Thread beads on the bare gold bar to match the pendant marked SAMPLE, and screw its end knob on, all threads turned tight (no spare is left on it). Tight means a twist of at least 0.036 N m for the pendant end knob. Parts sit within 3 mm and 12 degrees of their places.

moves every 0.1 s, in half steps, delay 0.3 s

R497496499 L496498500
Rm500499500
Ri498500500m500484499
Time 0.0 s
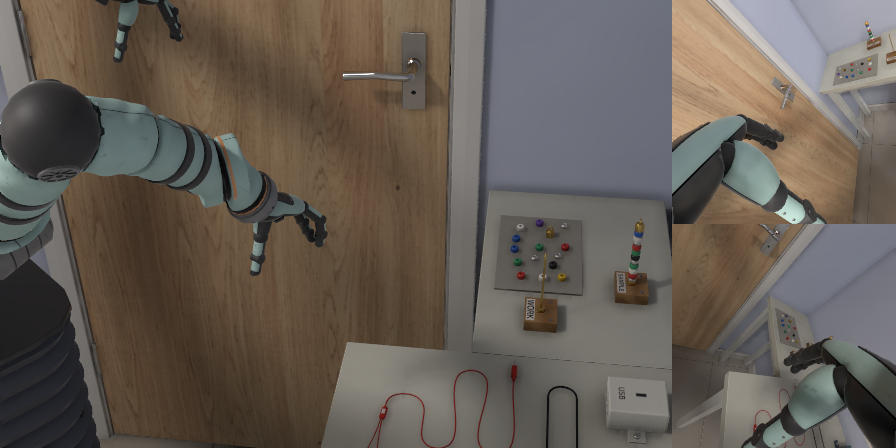C534 R476707538500600500575500566081t513490603i518589604m503590605e428620470 L427663607500600500425500434081t513510603i518411604m503410605e355617644

Ri496500500m500463488 L497496499
Ri496500500m501453468
Ri497500500m502466463
hold
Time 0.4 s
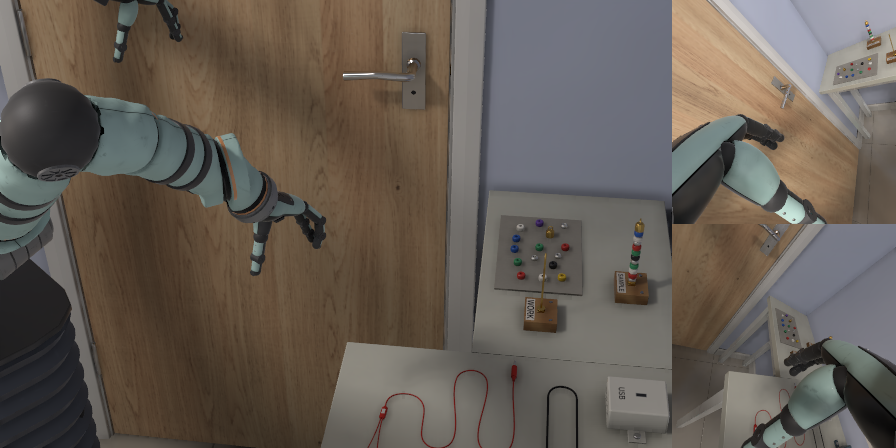C534 R476707538500600500575500566077t513490603i516589604m503570603e428620470 L427663607500600500425500434081t513510603i518411604m503410605e355617644

hold
Rm500499494
hold
Rt500506501i500495501 L495514507500508500500
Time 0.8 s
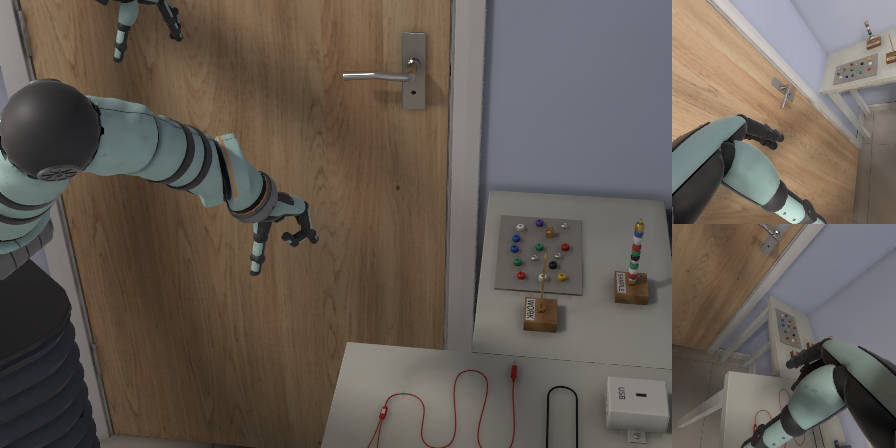C534 R476707538500600500575500566061t513490603i513589604m505537567e428620470 L427663607500600500425500434081t513510603i518411604m503410605e355617644

Rt500509500i500490498 L491540517500520500500
Rt500511495i500488493 L486566524500528500500
Rt500513488i500487486 L482584532499530498500
Rt500511487i500489489 L476594530499528498500
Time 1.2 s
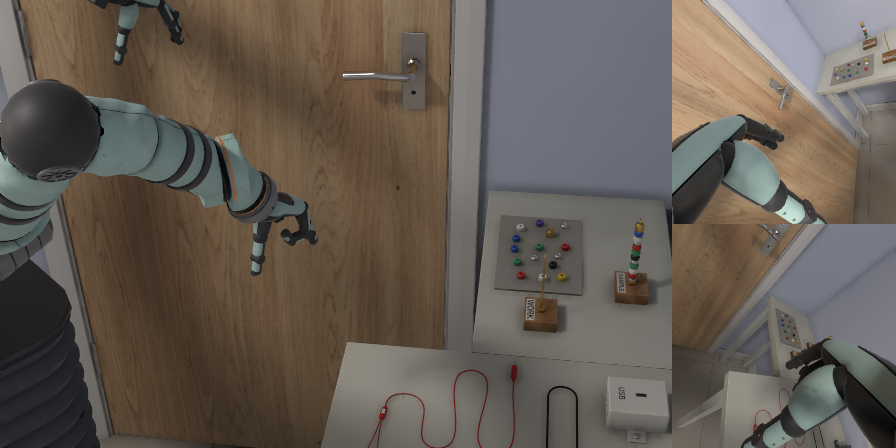C534 R476707537500600500575500566055t513493604i513585605m505536563e428620470 L426666607500600500422500437081t513510603i518411604m503410605e355618645

Rt500511491i500490494 L472596523500528500500
Rt501511496i501490499 L468596516500530500500
Rt501510499i501489500 L464596510500530500500e478590550
Rt501510500i501495500 L459594505500528500500e475592540
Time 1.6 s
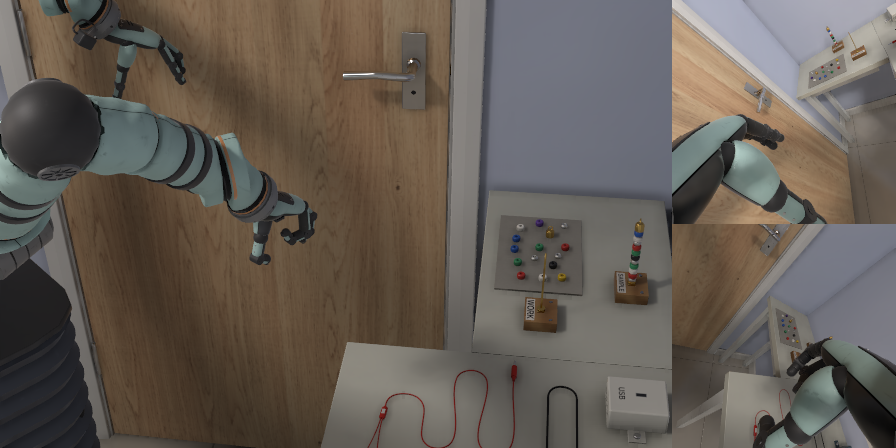C534 R476707538500600500575500566029t513510592i513566592m505536563e428620470 L422688615500600500409500459081t513510603i518411604m503410605e352637662

Rt500506500i500498500 L454594501500528500500e469586534
Rt500500499i501495498m500500499 L450592494500530500500
Rt500495500i500498500 L445590486498530501500
Rt501500500 L442584481498528501500
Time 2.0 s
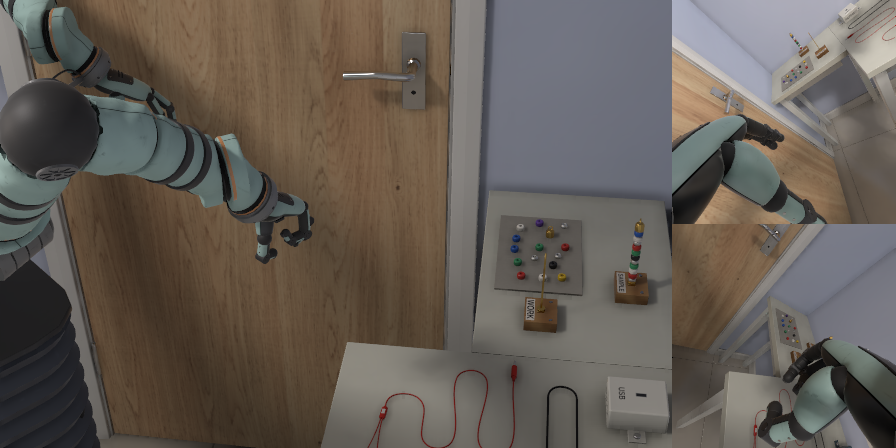C534 R476707538500600500575500566014t514521591i514558592m505536563e428620470 L415708616500600500403501478081t513510603i518411604m503410605e348652669

Rt501503500 L439580475500528500500
Rt500503500i500499500 L449562477500522500500
Rt500508497i502491496m500500499 L468534484500514500500
Rt500501500i500499500m500500501 L481518491500508500500
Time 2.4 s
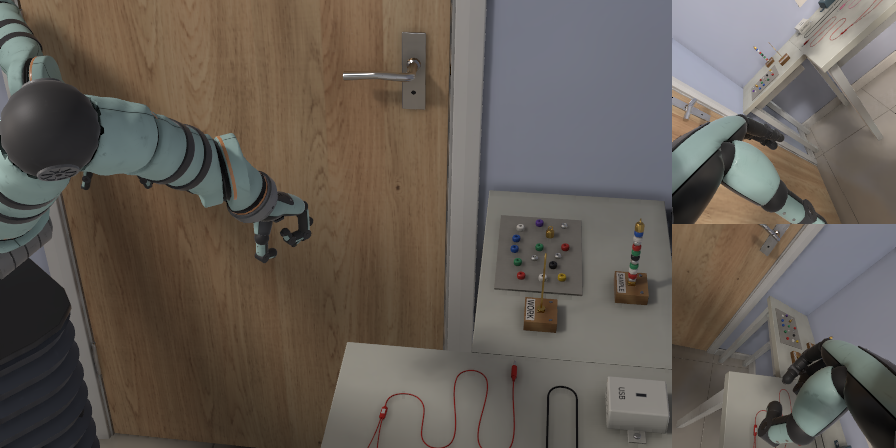C534 R476707538500600500575500566012t515521591i514556592m505536562e428620470 L401730612500600500400500503081t513510603i518411604m503410605e338673675

Ri500502501 L485514490500506500500
L486514485500508500500e490538499
L489514477499510498500e463630480
L485512490500506500500e423708443
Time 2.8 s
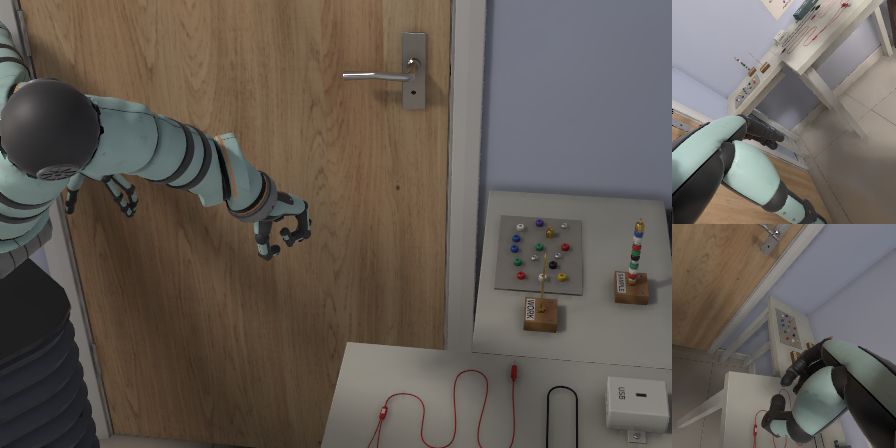C534 R476707538500600500575500566008t515525590i515553591m505536562e429620470 L396736609500600500401500511081t513510603i518411604m503410605e335679675

L481514499500504500500e416702412
L478516499500506500500e430666393
L477520488502510499500e437670337
L473526481503512498500e440664275
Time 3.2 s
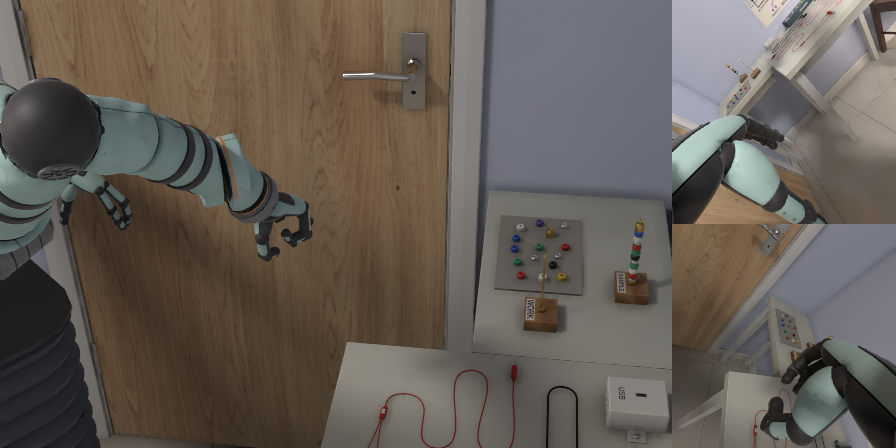C534 R476707538500600500575500566010t515523591i515555592m505536563e428620470 L393740606500600499402500518081t513510603i518411604m503410605e322714664

R499498498 L467530480503512498500e454620240
L463532480503514501500e476566229
L463530480504520502500e510512237
L468522482503524501500e503492355
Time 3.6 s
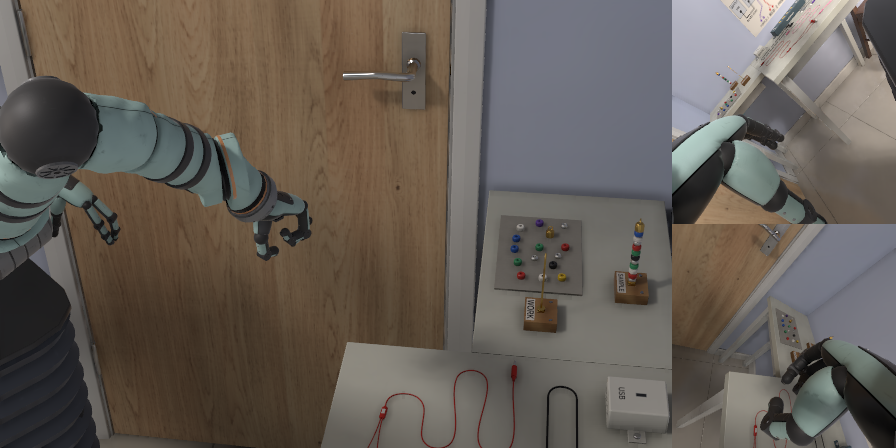C534 R476707538500600500575500566010t515523591i515555592m505536563e428620471 L388746603501600499404501526081t513510603i518411604m503410605e309747620

L481512488501516502500e490494471
hold
hold
hold
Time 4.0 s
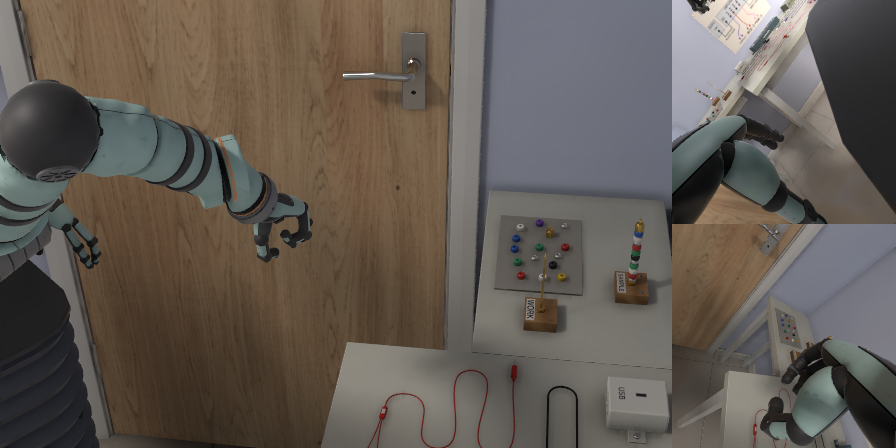C534 R476707537500600500575500566010t515523591i515555592m505536563e429620471 L381751599500600500408500540081t513510603i518411604m503410605e307748587

hold
hold
R495494499
R493492500
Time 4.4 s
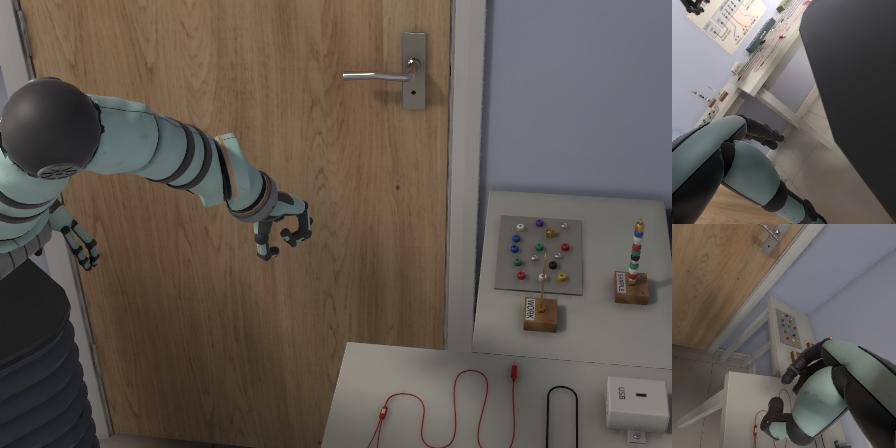C534 R476707538500600500575500566010t515523591i515555592m505536563e429620471 L381751600500600500408500540081t513510603i518411604m503410605e307748587

hold
hold
hold
hold
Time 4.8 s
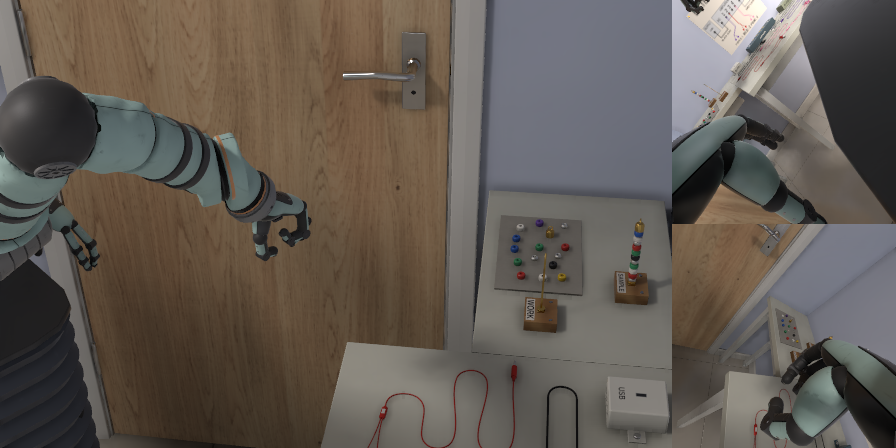C534 R475707538500600500575500566010t515523591i515555592m505536563e428619471 L381751600500600500408500540081t513510603i518411604m503410605e307748587

R497500506500498500500
R496506516497492499500e524522493
R495514526496488500500e538538489
R493518536498486501500e550552487
R496518544500484500500e557568483
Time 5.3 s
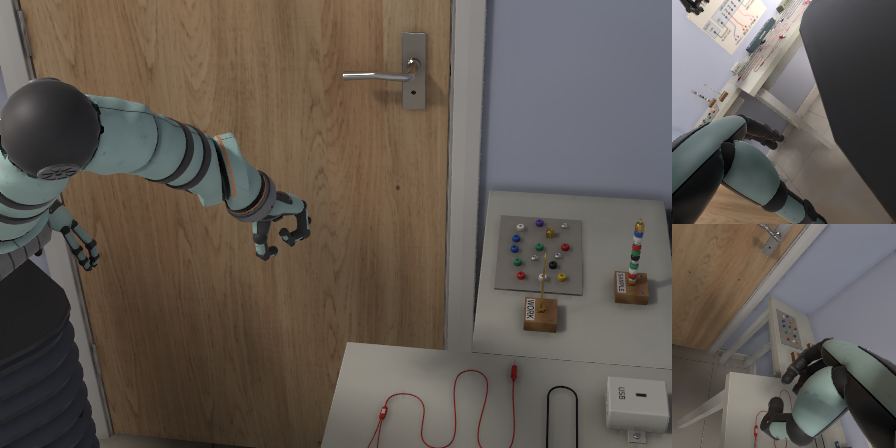C534 R475708539500600499573501568010t515523591i515555592m505536563e430621470 L381751599500600500408500540081t513510603i518411604m503410605e307748587

R501512546501484497500e560586479
R505506541504488495500e554606473
R514498529508494493500e541622467
R528494509510504494500e525634464
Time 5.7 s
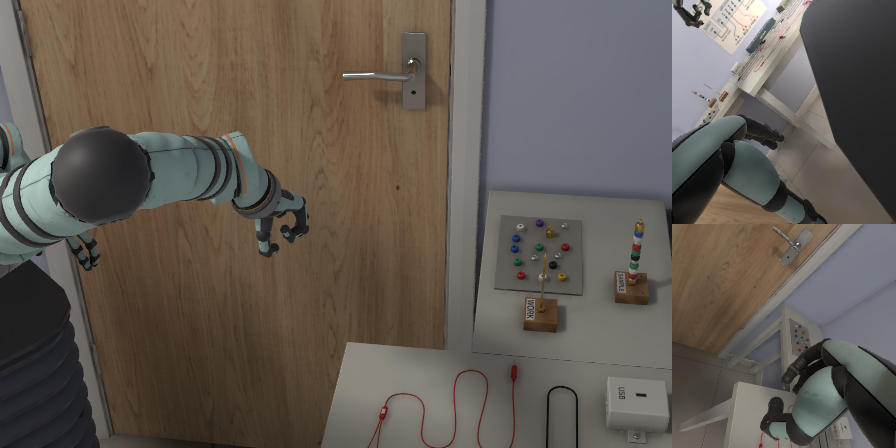C534 R475712547500600498565502576010t515523591i515555592m505536563e439631468 L381751600500600500408500540081t513510603i518411604m503410605e307748587

R545490483510514494500e506642462
R556492449510524494500e482644462
R559500414507534496500e459634457
R554510387502540499500e444620463
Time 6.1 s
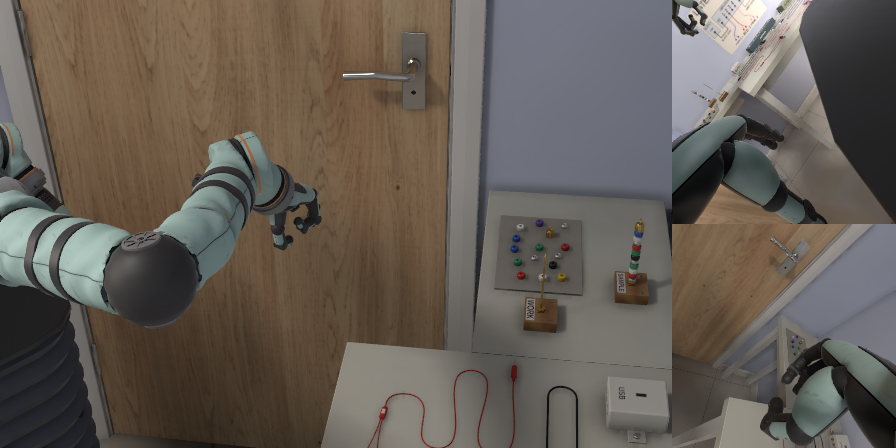C534 R483711550504600504566494575010t515523591i515555592m505536563e448665459 L381751600500600500408500540081t513510603i518411604m503410605e307748587

R543520368497542502500e434608471
R529524360493542504500e430586476
R514528366492540507500e433568481
R500526386492532507500e442550488
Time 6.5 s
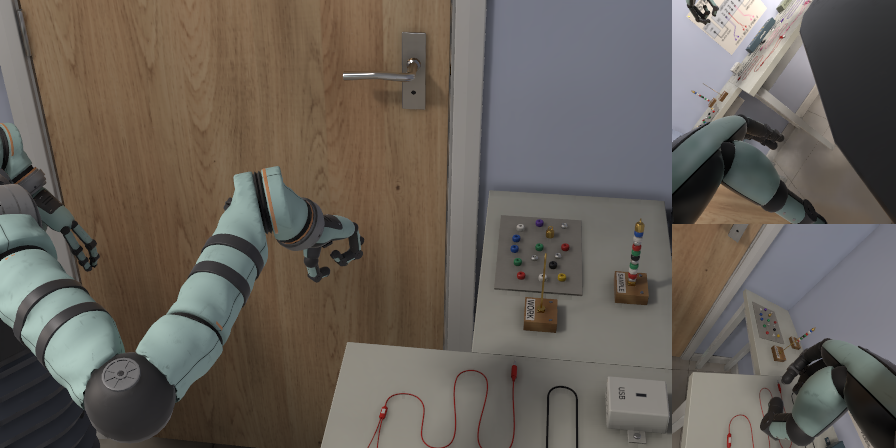C534 R495714526505600506584492553010t515523591i515555592m505536563e436693450 L381751599500600500408500540081t513510603i518411604m503410605e307749587

R494520415492524507500e458530492
R492510451493514504500e476514495
R495502484
R498498501
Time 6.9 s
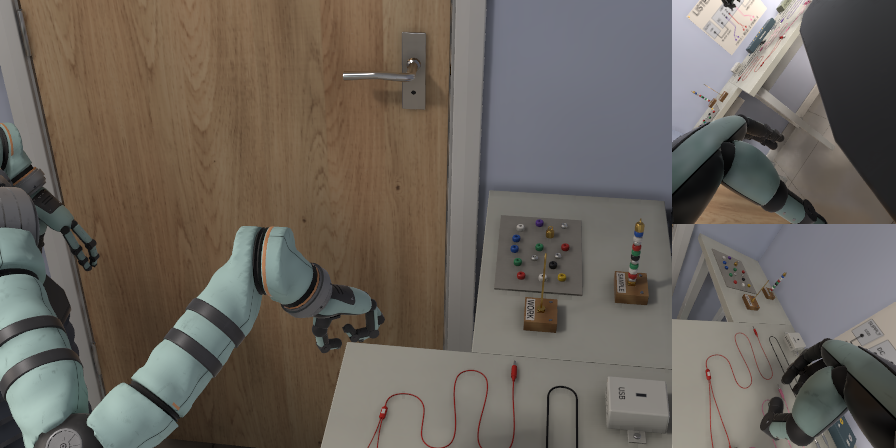C534 R496720502501600502595498532010t515523591i515555592m505536563e425704448 L381751599500600500408500540081t513510603i518411604m503410605e307748587

hold
R499496503500500500500
hold
B505498504
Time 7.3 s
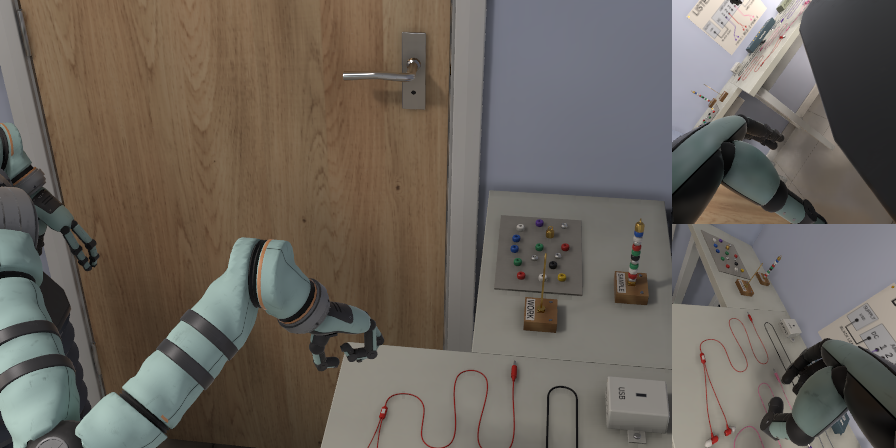C534 R496721497500600500596500529010t515523591i515555592m505536563e422706447 L381751599500600500408500540081t513510603i518411604m503410605e307748587

B515494513
L504498502500500500500 B525490523
B535487531
B545484538
